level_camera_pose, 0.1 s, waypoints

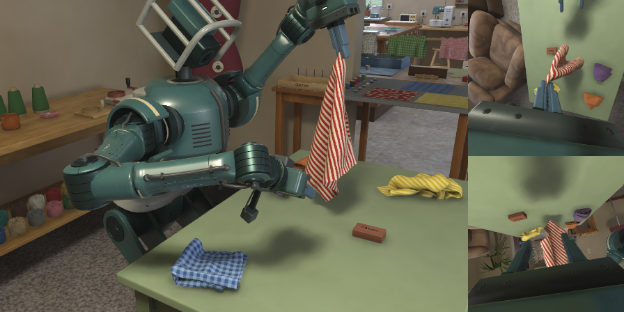R 125 405 867, 47 56 68, -83 1 56, 60. L 248 147 1044, 27 93 -25, -61 37 70, 2. Base. Camera 1362, -1 35 94, 100 2 0
R531601467547556568417501556060 L562537511527593475439537570002 B500500500

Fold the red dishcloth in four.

R531601467547556568418500557060 L562537511527593475439537570000 B500499500
